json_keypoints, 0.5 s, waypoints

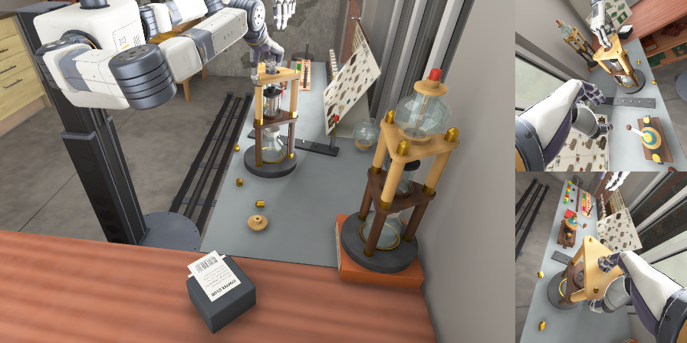R 536 -8 354, -1 3 -100, 43 90 2, 65, tips 15 6 124, 24 86 126, 7 87 126, -10 43 56, -22 42 51. L 550 350 422, 0 0 -100, -34 94 0, 45, tips 15 -16 125, 23 -77 125, 6 -77 125, -10 -40 66, -22 -39 60. Base. Camera 648 -932 710, -11 78 -61, 99 14 0
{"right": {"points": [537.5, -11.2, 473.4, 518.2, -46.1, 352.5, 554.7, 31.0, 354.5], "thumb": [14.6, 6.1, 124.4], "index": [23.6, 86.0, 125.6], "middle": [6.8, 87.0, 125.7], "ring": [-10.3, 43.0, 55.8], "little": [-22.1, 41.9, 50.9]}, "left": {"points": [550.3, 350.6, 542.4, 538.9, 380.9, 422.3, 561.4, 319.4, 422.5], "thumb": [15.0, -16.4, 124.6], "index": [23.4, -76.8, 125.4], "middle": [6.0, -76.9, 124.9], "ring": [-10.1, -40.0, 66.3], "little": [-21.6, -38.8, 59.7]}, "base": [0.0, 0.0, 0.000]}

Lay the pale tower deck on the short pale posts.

{"right": {"points": [537.5, -11.3, 466.0, 518.0, -46.7, 345.1, 554.9, 31.5, 347.1], "thumb": [14.6, 3.9, 124.4], "index": [23.7, 88.1, 125.6], "middle": [6.8, 89.0, 125.7], "ring": [-10.6, 42.5, 55.6], "little": [-21.5, 41.5, 51.2]}, "left": {"points": [550.3, 350.7, 542.5, 538.9, 380.7, 422.4, 561.3, 319.7, 422.6], "thumb": [15.1, -16.5, 124.6], "index": [23.5, -76.9, 124.9], "middle": [5.9, -76.9, 124.8], "ring": [-10.1, -40.1, 66.3], "little": [-21.4, -38.8, 59.8]}, "base": [0.0, -0.2, 0.000]}
